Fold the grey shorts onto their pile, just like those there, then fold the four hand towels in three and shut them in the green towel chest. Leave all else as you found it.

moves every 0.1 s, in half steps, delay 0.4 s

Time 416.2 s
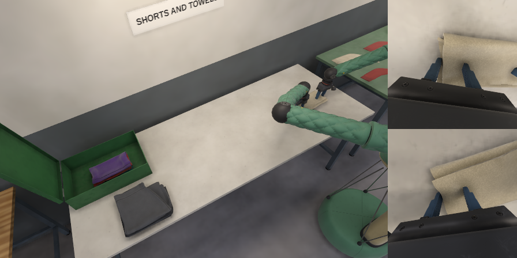C547 R709823608488599493412486454050e832717602 L663822581512599507587486546050e593724476

R498500496499500504496 L507504500504500495495
R496500495498500503500 L509504501503500492500
R496500495496500505490 L507502500503500492492
R494500495496500505490 L507504500504500495500
R495500496496500505492 L507502500504500495490
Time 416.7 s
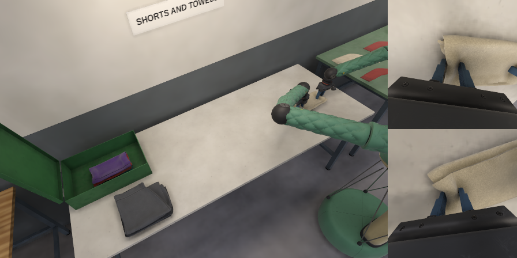C547 R708823607482598490413479454027e834719602 L665822582516598510587481546027e592727475

R496500495498500506500 L507502500504500495490
R498502496499500504493 L507504500504500495494
R498500496498500503493 L507502500502500497494
R498500496498500503494 L506504499501500496494
R498502496499500502494 L504504501500500497494
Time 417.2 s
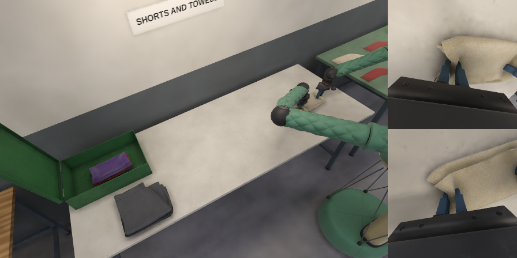C547 R706822606478597487415475455013e835721602 L666822583521597513586475545013e592728474

R500500497500500500495 L503502500501500498495
R500496497 L504498498
R500490497 L504492498500500500500
R500476497 L503478500
R500464497 L503464500
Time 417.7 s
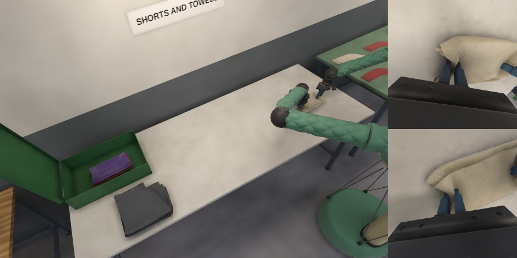C547 R705822605476596486415472455011e836722602 L667822583524596514585472545010e591729473

R500458497e494486501 L504458498e504498508
R501458496e490486500 L504458498e504482508
R500458497e497490500 L503460500
R500460497e497494500 L503460500
R500470500e494498501 L504472498
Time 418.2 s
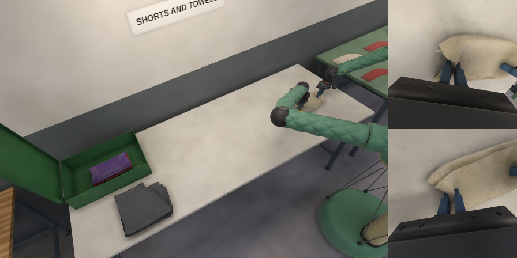C547 R705819605476596486415472455011e837720602 L668818584524596514585472545010e591728472

R500482497e494504501 L501482498
R500488497499500502500e492506501 L500488500
L501494498
hold
R501498498
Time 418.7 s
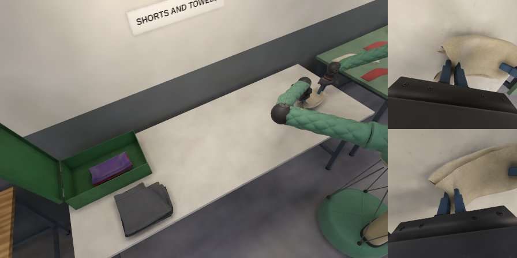C547 R705809605476596486415472455011e838715601 L668808583524596514585472545010e590722472

hold
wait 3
R493490500500502500500 L493490500
R483482500 L480482503500502500500
R466468500500504500500 L461468506500506500500
R450456501500508500500 L444458509500508500500
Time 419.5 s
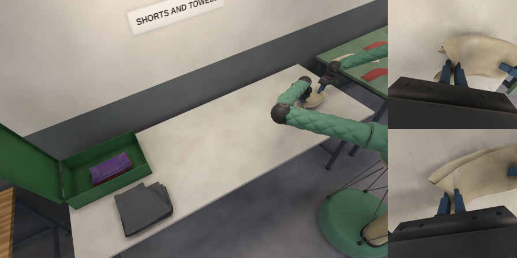C547 R705808605475596485415471455011e838715601 L668808584524596514585472545010e590721472

R441450499500508500500 L437452511501508498500
R442450502502508501500 L437452511500508500500
R443450503500508503500 L436450513502508501500
R444450502499510502500e436484500 L438450514500508500500
R444452502500510500500 L441450514500508500500
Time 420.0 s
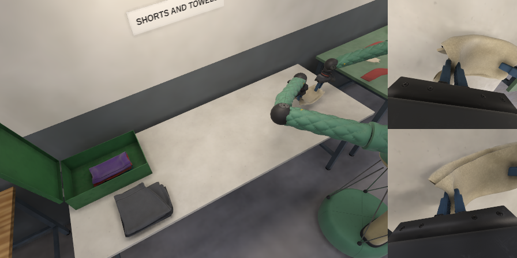C547 R696801606475596486413472459010e832712602 L659801586525596513587472541010e589720469

R442450502502508501500 L441448514502510501500
R444450502500508500500 L439450513502510501500
R446450503500508500500 L439450513499508502500
R444450502500508503500 L441450514499508502500
R444450502500510503500 L442450515500508500500e509490519
